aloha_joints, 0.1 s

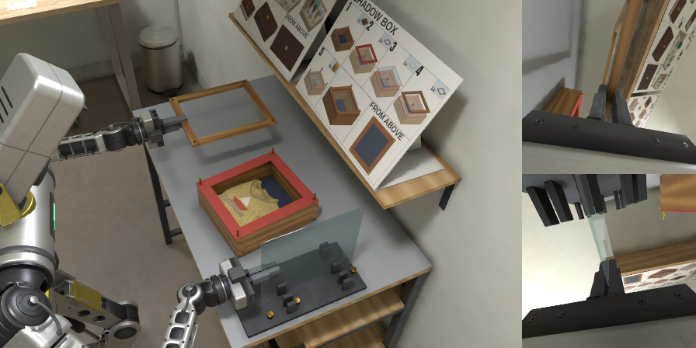R joints 45 41 -76 108 -41 -58 -83, 562 -124 931, 99 13 0, -13 99 0, 3. L joints -32 44 23 124 -18 -18 -25, 446 430 975, 99 13 0, 0 0 100, 11. Torso joints 387. Base. Camera 341 -751 1945, 20 67 -72, 96 -28 0
[-0.562, 0.763, 0.401, 2.165, -0.306, -0.309, -0.430, 0.10, 0.778, 0.714, -1.331, 1.883, -0.716, -1.006, -1.443, 0.02, 0.387, 0.000, 0.000, 0.000]

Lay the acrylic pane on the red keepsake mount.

[-0.559, 0.754, 0.402, 2.165, -0.312, -0.302, -0.431, 0.00, 0.782, 0.720, -1.327, 1.901, -0.701, -1.016, -1.457, 0.00, 0.387, 0.000, 0.000, 0.000]
